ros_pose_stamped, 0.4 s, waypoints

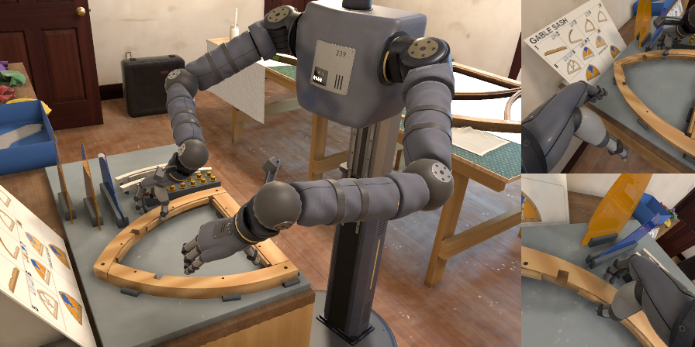R 534 -210 54, 12 -1 -99, 31 -95 4, 45, tips 15 16 125, 23 77 126, 6 76 126, -10 40 66, -22 39 59. L 612 197 194, -31 -22 -93, -66 75 4, 96, tips 15 12 123, 21 -106 124, 4 -106 125, -13 -107 122, -28 -104 102. Base. Camera 1055 768 761, -60 -65 -47, -75 66 3
right_pose: {position: {x: 0.5342, y: -0.2101, z: 0.0542}, orientation: {x: 0.985, y: 0.160, z: 0.060, w: 0.013}}
right_gripper: {position: 0.0453}
right_thumb: {thumb_x: 0.0146, thumb_y: 0.0162, thumb_z: 0.1246}
right_index: {index_x: 0.0234, index_y: 0.0770, index_z: 0.1256}
right_middle: {middle_x: 0.0060, middle_y: 0.0761, middle_z: 0.1259}
right_ring: {ring_x: -0.0102, ring_y: 0.0400, ring_z: 0.0661}
right_little: {little_x: -0.0217, little_y: 0.0387, little_z: 0.0594}
left_pose: {position: {x: 0.6121, y: 0.1973, z: 0.1936}, orientation: {x: 0.347, y: -0.918, z: 0.050, w: 0.185}}
left_gripper: {position: 0.0960}
left_thumb: {thumb_x: 0.0151, thumb_y: 0.0120, thumb_z: 0.1231}
left_index: {index_x: 0.0211, index_y: -0.1057, index_z: 0.1242}
left_middle: {middle_x: 0.0040, middle_y: -0.1062, middle_z: 0.1253}
left_ring: {ring_x: -0.0125, ring_y: -0.1069, ring_z: 0.1215}
left_little: {little_x: -0.0281, little_y: -0.1044, little_z: 0.1022}
base: {forward: 0.0000, left: 0.0000, turn_left: 0.000}

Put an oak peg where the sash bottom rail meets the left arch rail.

right_pose: {position: {x: 0.4931, y: -0.2750, z: 0.0897}, orientation: {x: 0.957, y: 0.287, z: 0.034, w: 0.020}}
right_gripper: {position: 0.0251}
right_thumb: {thumb_x: 0.0153, thumb_y: 0.0265, thumb_z: 0.1246}
right_index: {index_x: 0.0235, index_y: 0.0661, index_z: 0.1256}
right_middle: {middle_x: 0.0065, middle_y: 0.0659, middle_z: 0.1259}
right_ring: {ring_x: -0.0104, ring_y: 0.0399, ring_z: 0.0668}
right_little: {little_x: -0.0214, little_y: 0.0387, little_z: 0.0593}
left_pose: {position: {x: 0.6118, y: 0.1972, z: 0.1937}, orientation: {x: 0.347, y: -0.918, z: 0.050, w: 0.185}}
